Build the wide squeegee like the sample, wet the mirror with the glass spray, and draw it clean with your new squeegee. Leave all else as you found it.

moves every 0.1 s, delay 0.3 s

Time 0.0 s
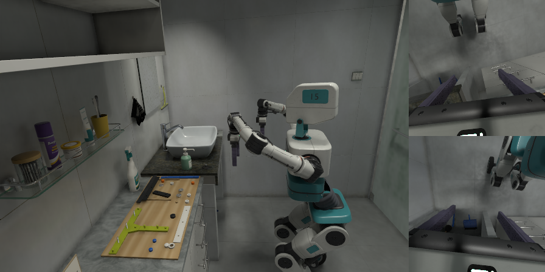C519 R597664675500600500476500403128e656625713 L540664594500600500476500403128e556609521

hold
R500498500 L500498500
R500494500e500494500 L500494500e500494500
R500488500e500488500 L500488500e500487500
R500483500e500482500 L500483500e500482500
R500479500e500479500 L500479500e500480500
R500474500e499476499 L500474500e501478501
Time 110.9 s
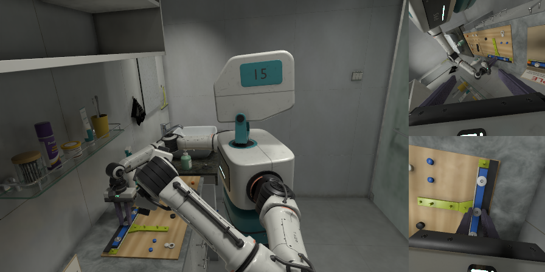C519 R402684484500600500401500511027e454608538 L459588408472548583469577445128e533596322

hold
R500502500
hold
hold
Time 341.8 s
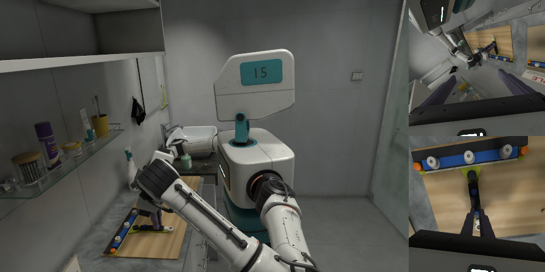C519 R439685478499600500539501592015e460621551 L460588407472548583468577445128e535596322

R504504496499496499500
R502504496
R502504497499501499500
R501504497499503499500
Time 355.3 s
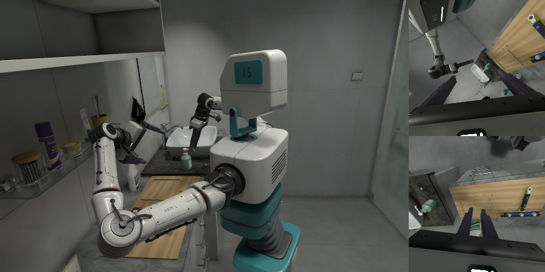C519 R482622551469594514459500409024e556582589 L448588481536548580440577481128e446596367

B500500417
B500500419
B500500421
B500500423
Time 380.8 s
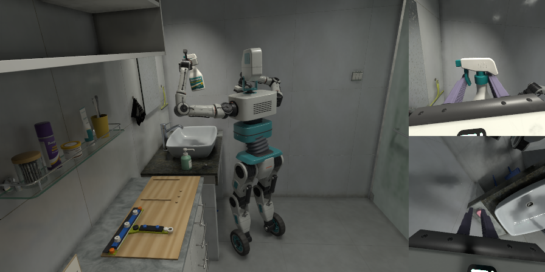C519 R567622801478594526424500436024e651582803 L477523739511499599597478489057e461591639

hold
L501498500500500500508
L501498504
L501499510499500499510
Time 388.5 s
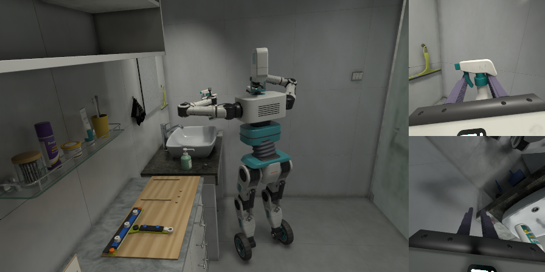C519 R597622783483594529413500450024e677582774 L503596793483500599596478517054e460599673

L501498498 B434505426
R500499498 B432505422
B430505420
B429505420
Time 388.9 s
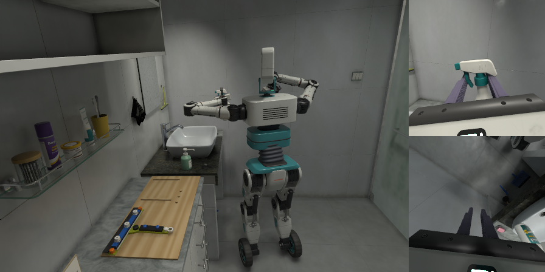C519 R624622759489594532406500466024e703582732 L533597786500500600598478499054e470599676

B429506419
R499500499 L499498499499501499500 B429506419
B430505421
B432505423
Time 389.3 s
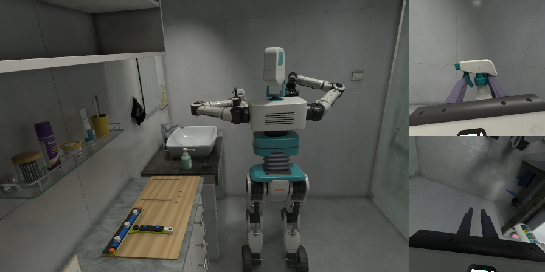C519 R655622715497594534400500493024e722582675 L574596766527499596594478473054e483599677

B434505425
B437504429
B441503434
L499499500 B446503439
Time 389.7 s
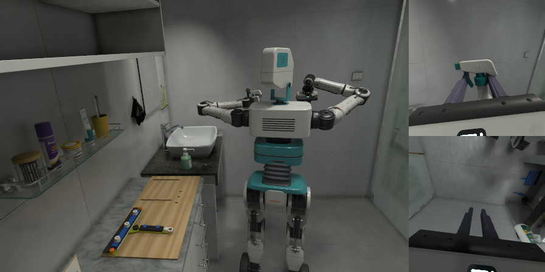C519 R669622676505594534401500514024e727582615 L602596743548500588586478453054e495599674

B451503444
R499500501 B456502450
L499499500 B462502457
B469501464
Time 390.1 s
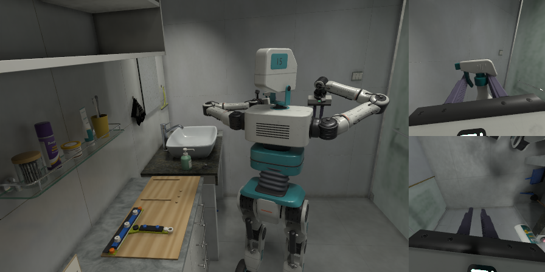C519 R676622632512594532407500536024e719582565 L625596712566500575573478435054e504599670

R500500501 L499499501 B476500472
B482500480
R500500501 B489500488
L498499501 B495500496
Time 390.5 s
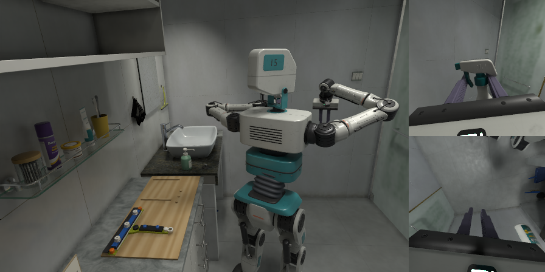C519 R675622608516594530412500547024e709582533 L634596693575500566564478427054e510599666

L499499501 B495500506
B488500517
B478500529
R497498498 L497497497 B469499539
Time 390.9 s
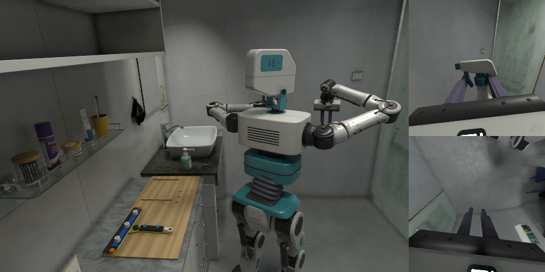C519 R674622602517594529413500550024e705582524 L635596689577500564562478425054e511599665

L497498498499499500500 B461498549
L498498499 B455497557
R499500499 B449497565
R499499499 B445497570
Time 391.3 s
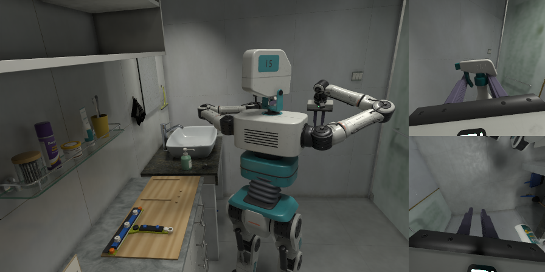C519 R661622603514594531409500541024e700582528 L614597686570500571569478431054e496599652

R499499499 L498497498500500499500 B442496575
B441496577
B440496578
B441496577
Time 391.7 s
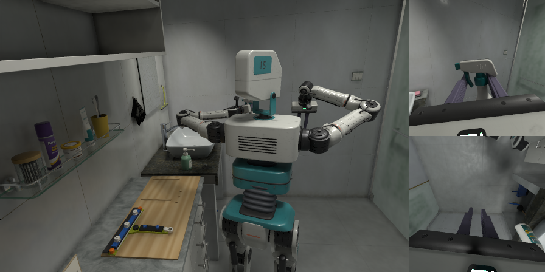C519 R635622600508594533402500522024e689582535 L572597672554500584582478447054e465599617

B443495574
B447496569
B451497563
L501499501 B457498556
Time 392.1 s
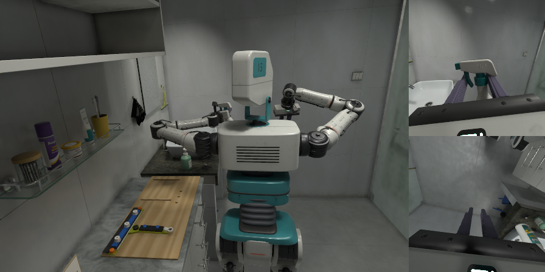C519 R605622591500594534400500499024e673582539 L527596645533500594592479468054e436599567

L501499501 B463498548
B471499538
L502499501 B479499528
L502499502 B488500516
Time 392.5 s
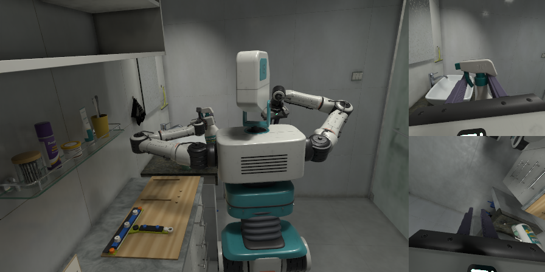C519 R586622579494594533402500482024e660582540 L500596620517500599596479484054e422599521

R502500501 L502499502
hold
hold
R500500499
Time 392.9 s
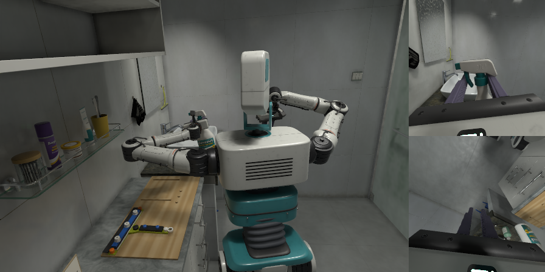C519 R577622572491594533404500473024e654582540 L488596605508500600597479493054e419599499

hold
hold
hold
L498500500500499500500
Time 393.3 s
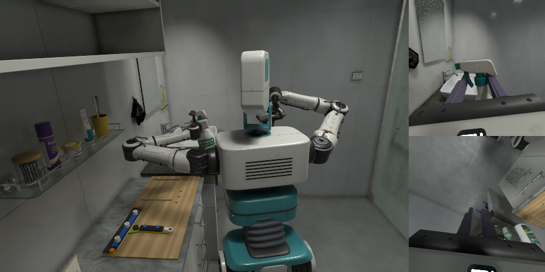C519 R578622572491594533404500473024e655582540 L489597606508500600597479493054e419599500

L493501500500497500500
L483503501499494500500
L472505501499490500500
L458508502498485500500
L449510503498481500500
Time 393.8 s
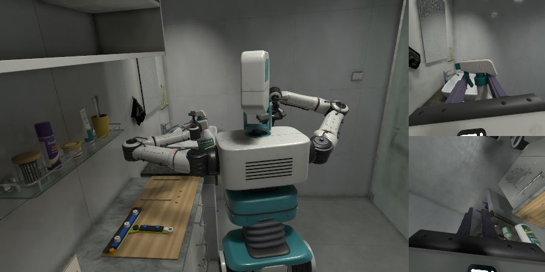C519 R578622572491594533404500473024e655582540 L487597606506499600598479494054e419600500

L444510503498479501500
L442512502498478501500e502501504
L442512501498477500500e503500507
L442511501498477500500e504500509
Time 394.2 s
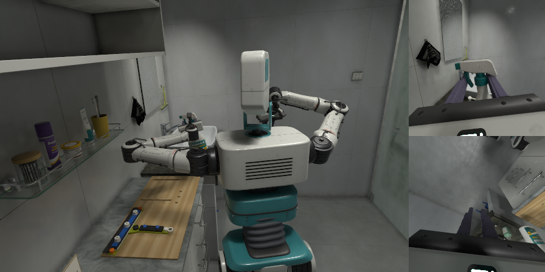C519 R578622572491594533404500473024e655582540 L470601607484501599597481516054e418601499

L443511500498478500500
L444511499498478501500
L446511496498478500500
L450510491498477500500
